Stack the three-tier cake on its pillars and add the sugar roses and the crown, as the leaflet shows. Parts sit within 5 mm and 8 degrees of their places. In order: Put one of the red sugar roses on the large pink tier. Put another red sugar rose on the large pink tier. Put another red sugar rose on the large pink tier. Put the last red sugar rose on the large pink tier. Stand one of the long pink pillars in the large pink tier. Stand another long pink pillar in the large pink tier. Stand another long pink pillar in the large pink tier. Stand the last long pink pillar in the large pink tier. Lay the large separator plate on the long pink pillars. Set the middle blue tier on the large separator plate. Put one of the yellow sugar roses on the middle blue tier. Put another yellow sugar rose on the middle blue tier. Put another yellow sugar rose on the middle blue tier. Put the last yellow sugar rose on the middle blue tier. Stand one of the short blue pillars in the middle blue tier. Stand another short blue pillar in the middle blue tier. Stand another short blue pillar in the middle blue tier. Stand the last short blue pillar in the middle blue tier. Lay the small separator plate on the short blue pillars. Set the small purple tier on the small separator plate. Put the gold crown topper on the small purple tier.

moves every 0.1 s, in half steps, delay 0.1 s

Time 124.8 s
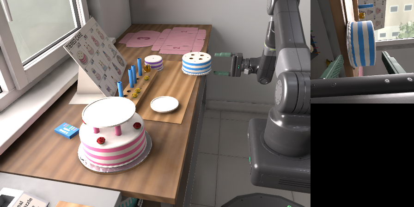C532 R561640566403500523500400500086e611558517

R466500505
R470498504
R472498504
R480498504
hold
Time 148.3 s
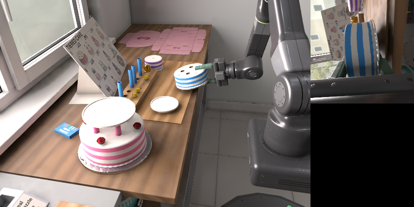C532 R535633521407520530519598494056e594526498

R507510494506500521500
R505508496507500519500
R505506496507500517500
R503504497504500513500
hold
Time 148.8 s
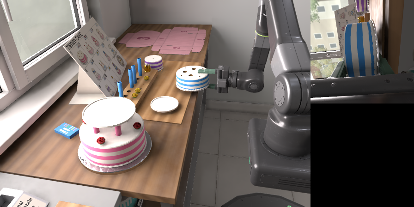C532 R537636521405501531501600500056e598542510

hold
hold
R499482496
R499468496
R496452493503496503500
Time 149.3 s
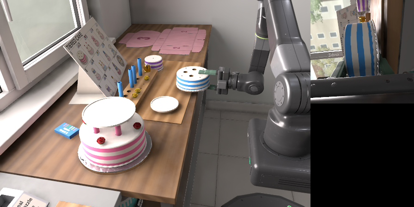C532 R537635521405501531500600500056e597539508

R489442484503492503500
R474438466501488504500
R458440447501484502500
R447446436501482502500
R443452431501480504500
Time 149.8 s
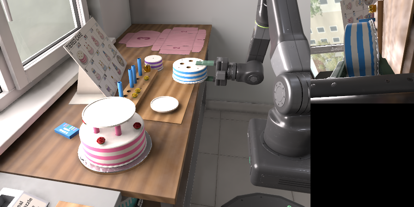C532 R530621512402501521501600500056e590525496

R442456429501478504500
R442458427501478504500
R441460425501478504500
R441462423501476504500
R441464423501474502500
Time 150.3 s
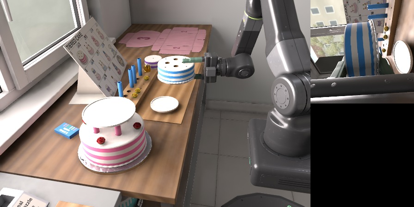C532 R516611495400500503500600500056e579517487

R441464425501474502500
R443464425499476504500
R443464425499476504500
R443466423501476504500
R441466423501476504500
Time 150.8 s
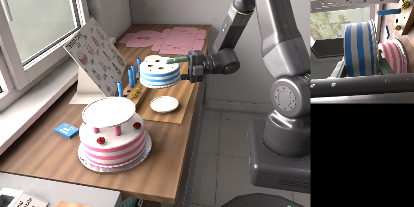C532 R498602473403501477500600500056e566508470

R441466425499476502500
R441468425499476502500
R443470425499478504500
R444474427499480504500
R447480432499484502500
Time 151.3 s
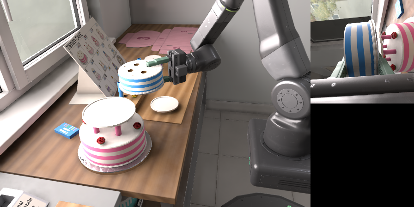C532 R484595454409501458500600501056e559505459

R452490441499486502500
R465506456499490504500
R478522473499492504500
R490528488
R498526494499496502500
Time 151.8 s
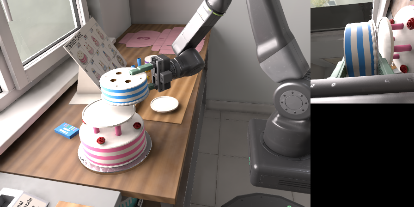C532 R472597440415500447500600501056e548508455

R501514498
R502504499
R502496499
hold
hold
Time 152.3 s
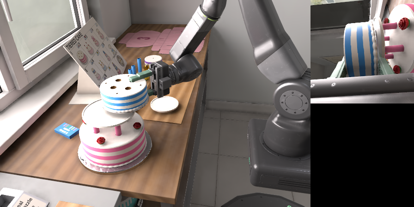C532 R472601440416500446500600501056e546510457

hold
R502500499497500503500
R504504501
R504508501
R502510499
R501508498
